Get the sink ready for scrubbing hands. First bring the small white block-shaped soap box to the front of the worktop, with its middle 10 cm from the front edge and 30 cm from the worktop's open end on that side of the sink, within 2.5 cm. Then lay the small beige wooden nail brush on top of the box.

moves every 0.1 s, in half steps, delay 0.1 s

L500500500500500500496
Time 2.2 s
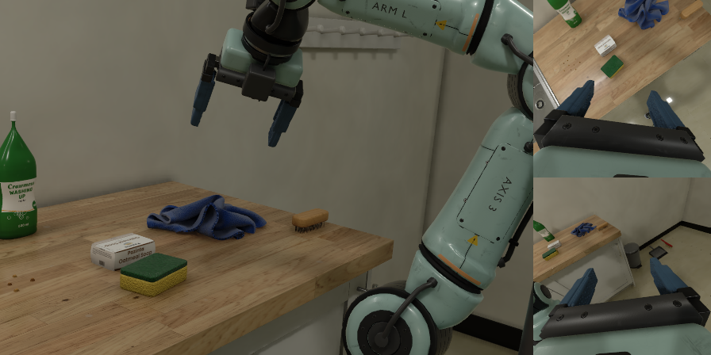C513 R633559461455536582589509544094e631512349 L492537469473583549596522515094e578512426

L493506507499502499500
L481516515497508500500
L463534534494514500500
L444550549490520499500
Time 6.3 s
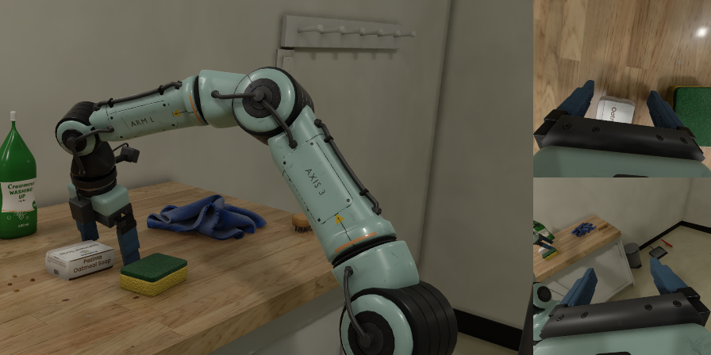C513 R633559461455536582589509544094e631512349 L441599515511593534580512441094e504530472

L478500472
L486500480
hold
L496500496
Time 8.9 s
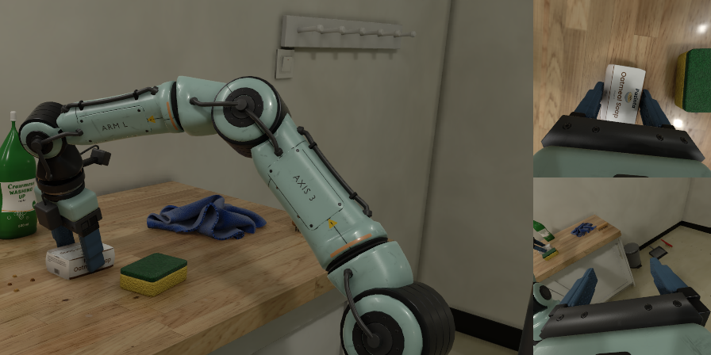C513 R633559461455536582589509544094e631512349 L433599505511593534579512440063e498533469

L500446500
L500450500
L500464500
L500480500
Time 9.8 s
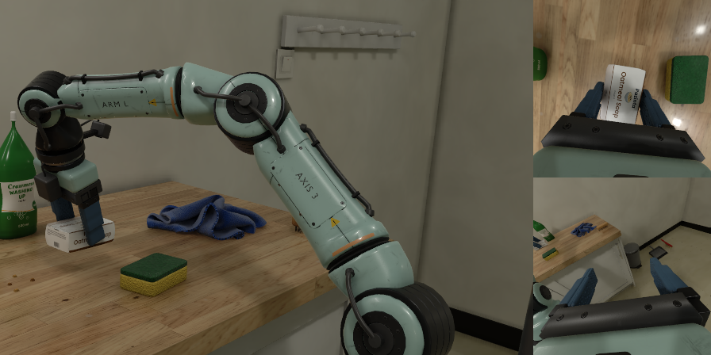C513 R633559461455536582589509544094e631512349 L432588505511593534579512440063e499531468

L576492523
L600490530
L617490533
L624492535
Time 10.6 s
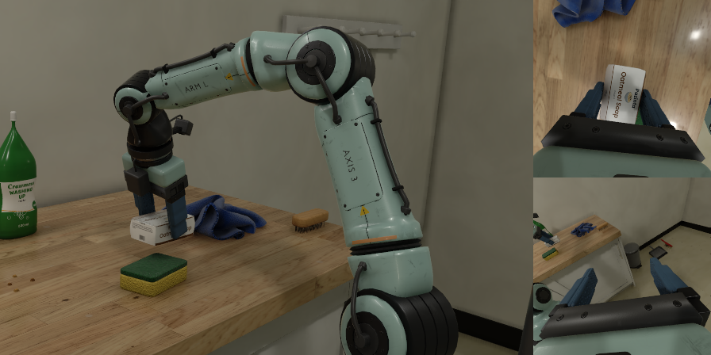C513 R633559461456536582589509544094e631512349 L464586515511593534579512440063e523514459

L623500536
L620500536
L611506533
L599514529
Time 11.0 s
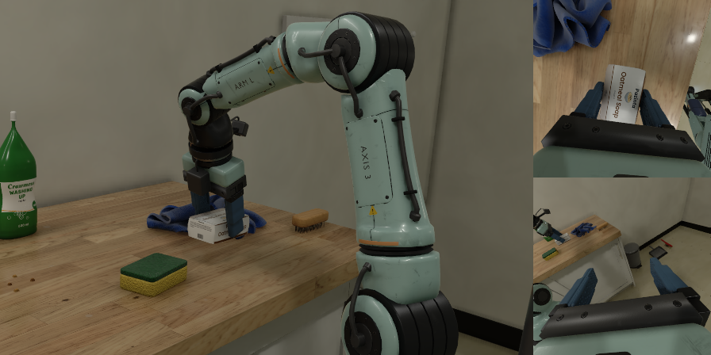C513 R633559461456536582589509544094e631512349 L489587522511594534579512440063e531509450

L575532522
L551548515
L528554509
L514550503
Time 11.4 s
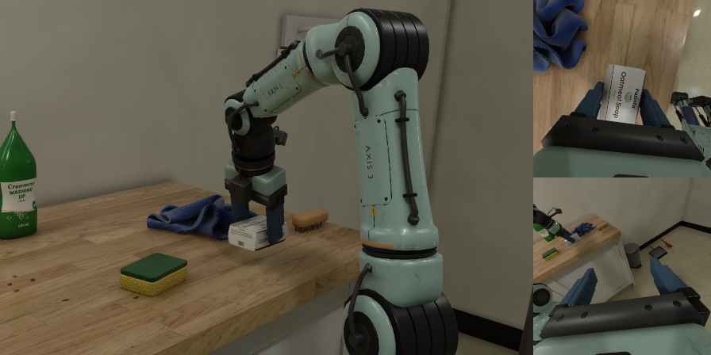C513 R633559461455536582589509544094e631512349 L503590526511594534579512440063e534508448

L504536501
L501526499
hold
hold
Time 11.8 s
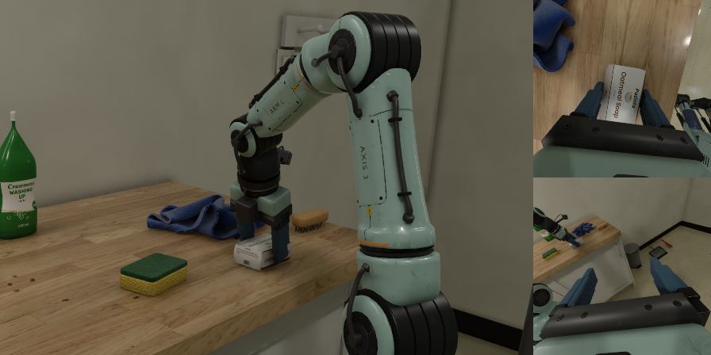C513 R633559461455536582589509544094e631512349 L506599527511593534579512440063e532509450

L500502500
hold
hold
L500502500500500500524
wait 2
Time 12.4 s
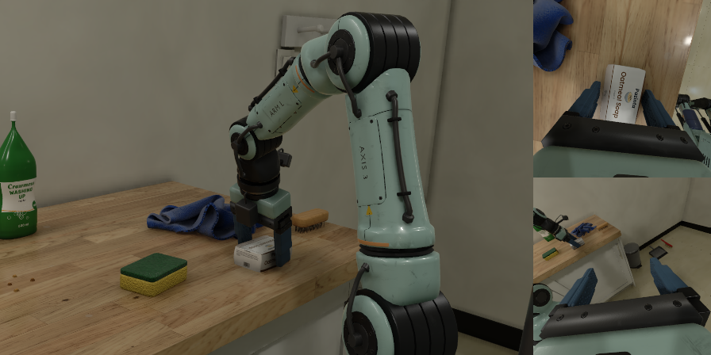C513 R633559461455536582589509544094e631512349 L506600527511594534579512440074e532509451

hold
L499490499
L499474496
L499448496
L500422500e524490476
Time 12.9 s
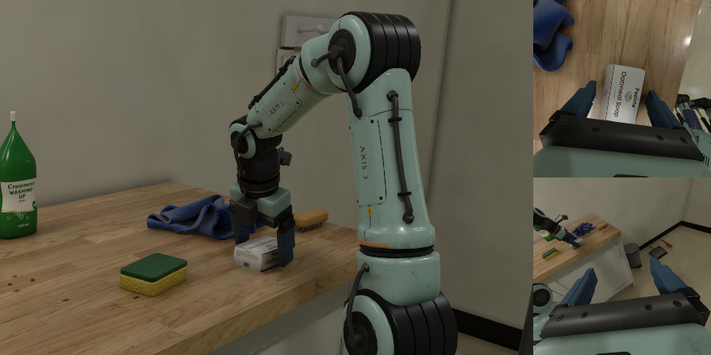C513 R633559461455536582589509544094e631512349 L506598527511593534579512440087e532508450

L510418521501500501500
L524438558
L538468589501502501500
L543490606501502501500
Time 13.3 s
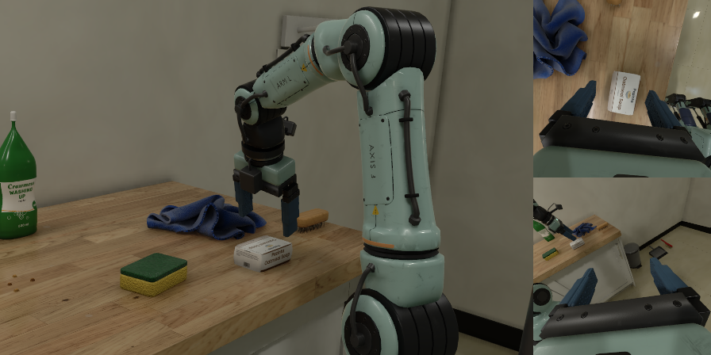C513 R633559461455536582589509544094e631512349 L507585530511593534579513440087e535507448

L544498611503502503489
L547502611
L546502609504500504500
L544506611
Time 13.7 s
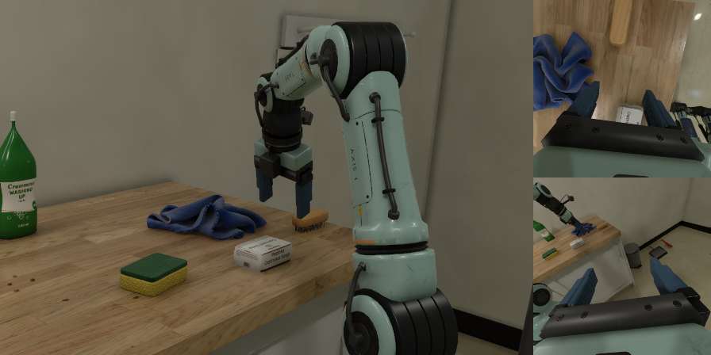C513 R633559461455536582589509544094e631512349 L515584550510593535578514439076e530512459

L542508608504500504500
L539512599503502503500
L533514579
L522516557
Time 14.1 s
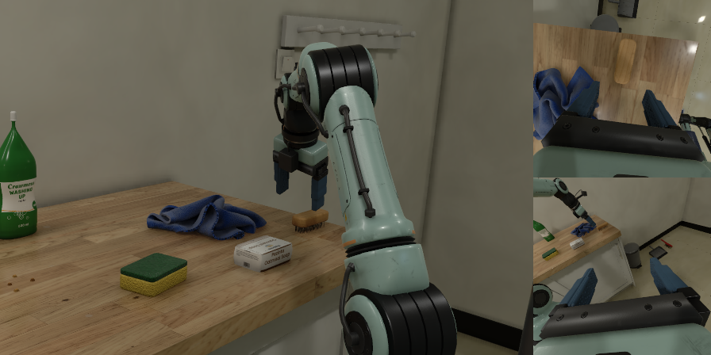C513 R633559461456536582589509544094e631512349 L523585569508593536577517439076e525521474

L512514533501500501500
L504508516
hold
hold
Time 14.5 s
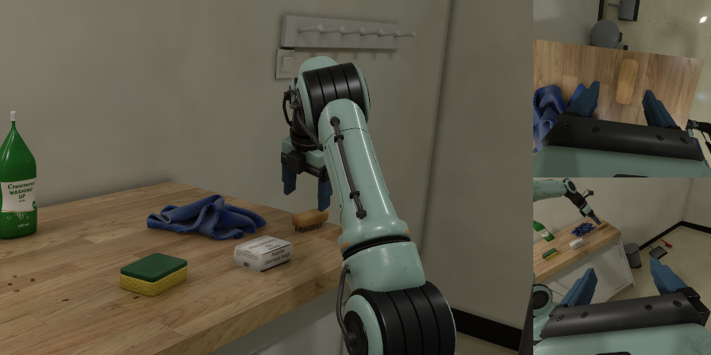C513 R633559461456536582589509544094e631512349 L526588577507593536577518439076e525526481

hold
L506518506
L510536513
L515552518
L517552520
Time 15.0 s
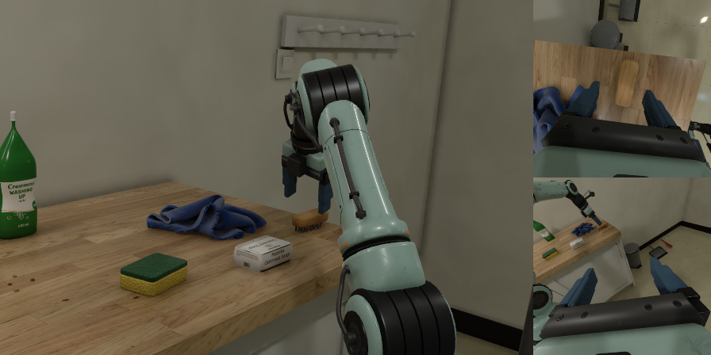C513 R633559461455536582589509544094e631512349 L527590578507593536577518439076e525527482

L514544517
L510532513500498500500
hold
L503506503
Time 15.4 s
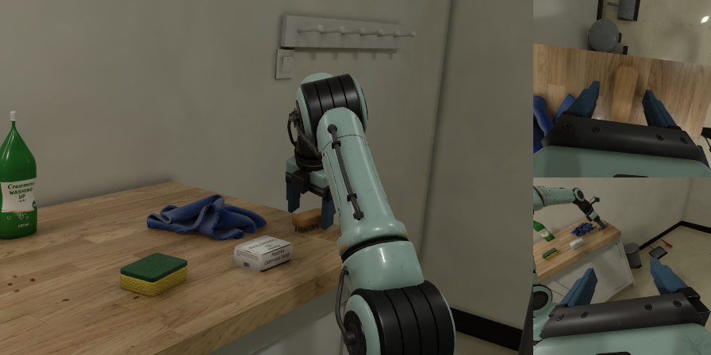C513 R633559461455536582589509544094e631512349 L529599581507593536577518439076e525531486

hold
hold
L500500500500500500460
L500500500500500500460
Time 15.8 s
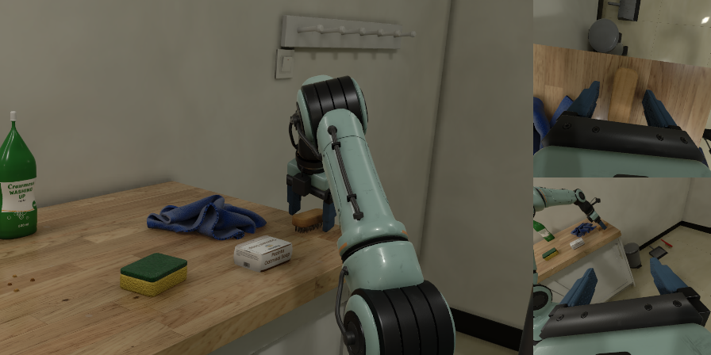C513 R633559461455536582589509544094e631512349 L529599582507593536578518439076e526531487

L500500500500500500460
L500500500500500500483
hold
hold
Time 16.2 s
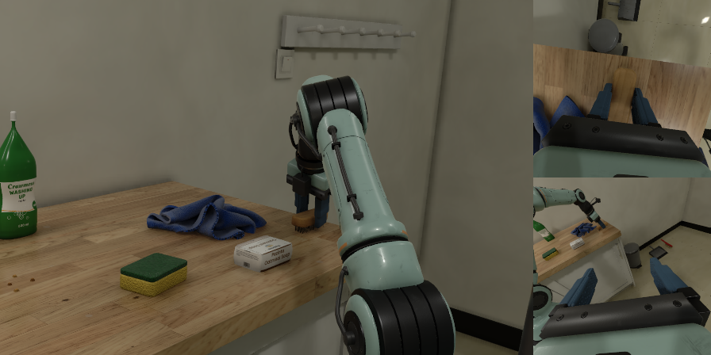C513 R633559461455536582589509544094e631512349 L529599582507593536578518439036e526531487

L500492500
L500476500
L500454500
L500432500
L500430500
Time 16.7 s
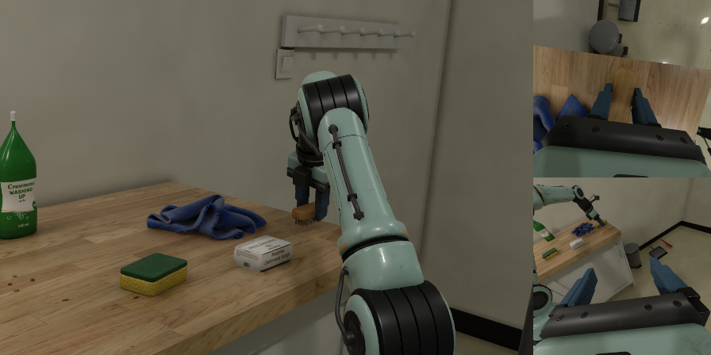C513 R633559461455536582589509544094e631512349 L529594582507593536578518439036e526531486

L500440500
L500464500
hold
L500496500
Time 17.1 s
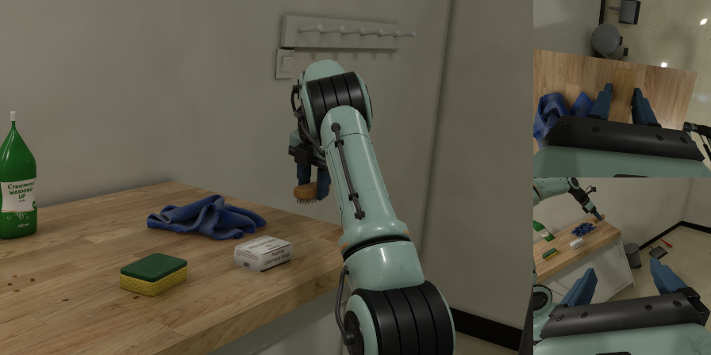C513 R633559461455536582589509544094e631512349 L529584582507593536578518439036e527530485

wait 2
L493494484
L483488463
L471478433
L461474412
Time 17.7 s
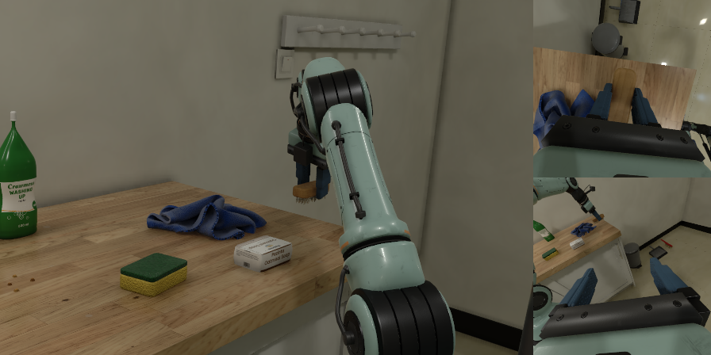C513 R633559461455536582589509544094e631512349 L528584579507593537578518440036e527527483

L454476396
L451484391
L450490386
L450496386499498499500
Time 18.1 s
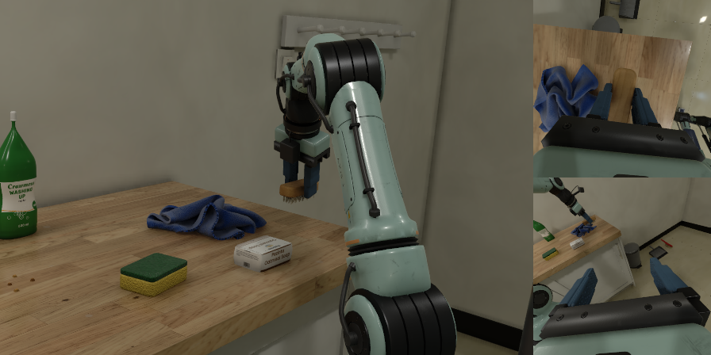C513 R633559461455536582589509544094e631512349 L522580565507593537578518440036e528516467

L451498388e537462421
L453500392
L457506402
L464514415
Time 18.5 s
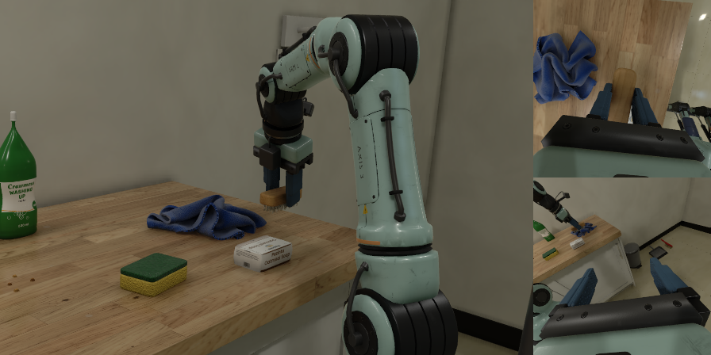C513 R633559461455536582589509544094e631512349 L512579542507593537578518440036e534508452

L472530435
L481542455
L490548476
L494544489
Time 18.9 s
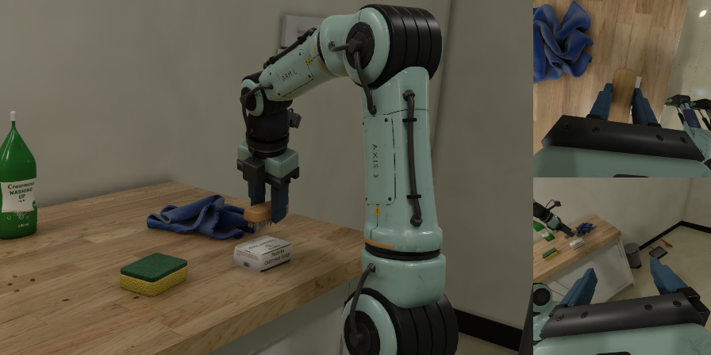C513 R633559461455536582589509544094e631512349 L506583529507593537578518440036e537506445

L497534497
L499524499
hold
hold
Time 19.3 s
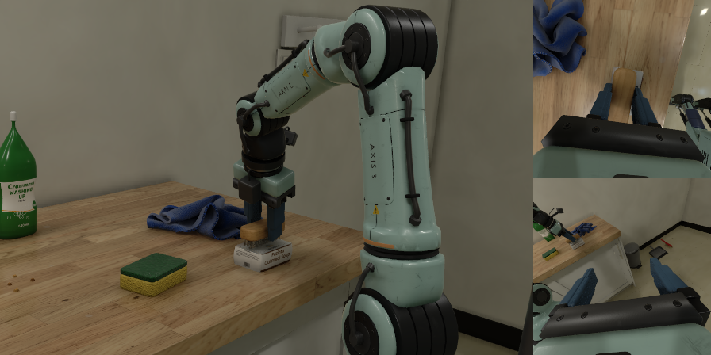C513 R633559461455536582589509544094e631512349 L505590527507593536578518440036e536507446

hold
L501500501500498500524
hold
hold
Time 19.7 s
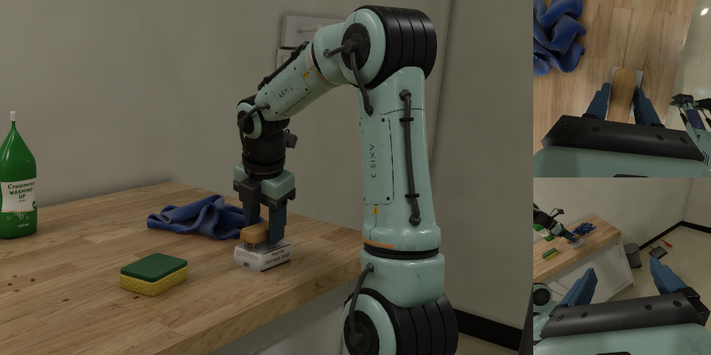C513 R633559461455536582589509544094e631512349 L506591527507593537579518441058e536507446

hold
L499498499500500500534
L497486497
L497466494
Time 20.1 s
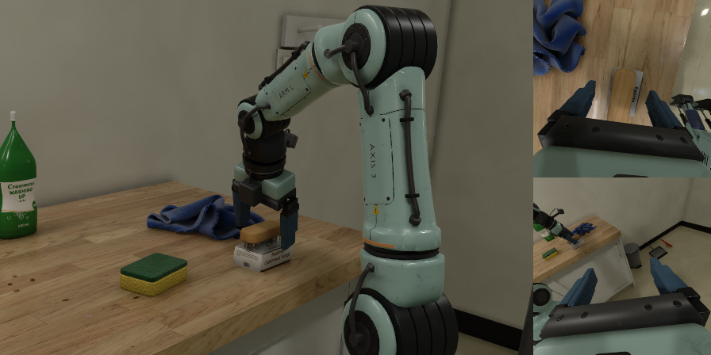C513 R633559461455536582589509544094e631512349 L506591527507593536579518441094e536507446

L497440489
L499418484
L500402480
L504398479
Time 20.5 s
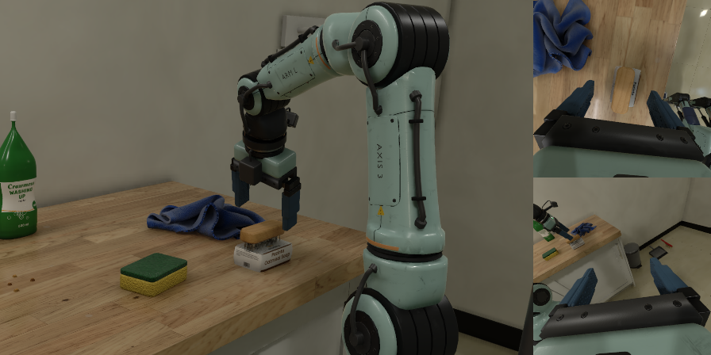C513 R633559461455536582589509544094e631512349 L505579525507593537579518441094e538506442

L506406480
L506420483
L504442487
L503462492
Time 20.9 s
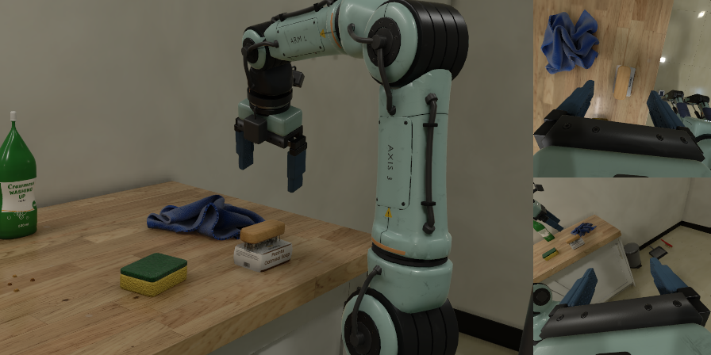C513 R633559461455536582589509544094e631512349 L506563521506593537579518441094e541505437

L501480496
hold
hold
hold
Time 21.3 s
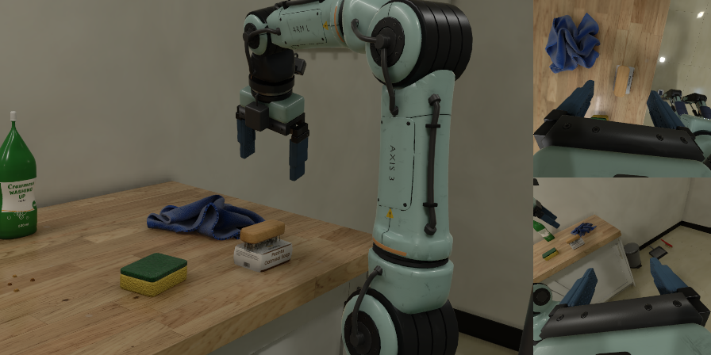C513 R633559461455536582589509544094e631512349 L506559521507593536579518441094e542505436

hold
hold
hold
hold
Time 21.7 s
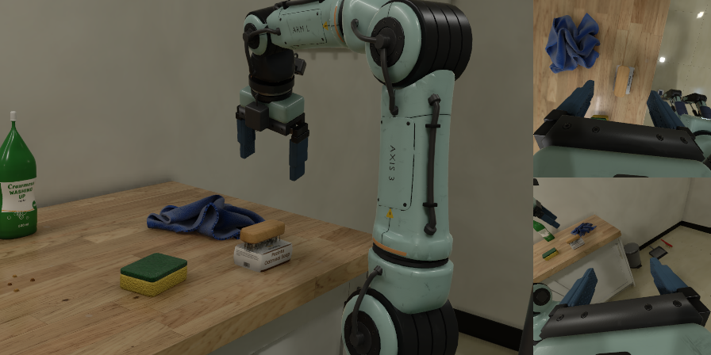C513 R633559461455536582589509544094e631512349 L506559521507593537579518441094e542505436

hold
hold
hold
hold
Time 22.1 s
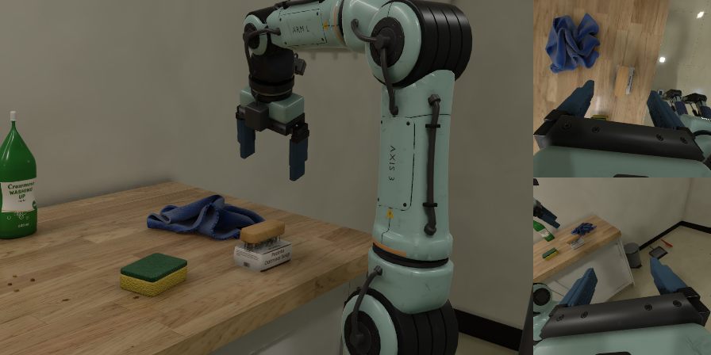C513 R633559461455536582589509544094e631512349 L506559521507593536579518441094e542505436

done
